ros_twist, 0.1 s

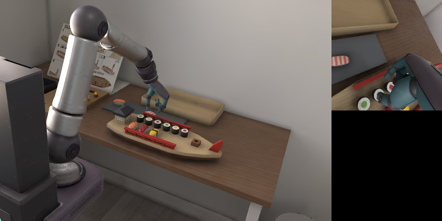R 532 -55 109, -13 16 -98, 60 -77 -21, 18, tips 15 24 125, 15 70 126, 6 43 74, -9 40 66, -22 39 59. Base. Camera -534 -589 721, 81 37 -46, 46 -88 10

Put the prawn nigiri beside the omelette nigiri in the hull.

twist: {linear: {x: 0.095, y: 0.061, z: -0.015}, angular: {x: 0.00, y: 0.00, z: 0.67}}
gripper: {position: 0.018}
thumb: {thumb_x: 0.000, thumb_y: 0.000, thumb_z: 0.000}
index: {index_x: 0.000, index_y: 0.000, index_z: 0.000}
middle: {middle_x: 0.000, middle_y: 0.000, middle_z: 0.000}
ring: {ring_x: 0.000, ring_y: 0.000, ring_z: 0.000}
little: {little_x: 0.000, little_y: 0.000, little_z: 0.000}
cmd_vel: {linear: {x: 0.000, y: 0.000}, angular: {z: 0.00}}
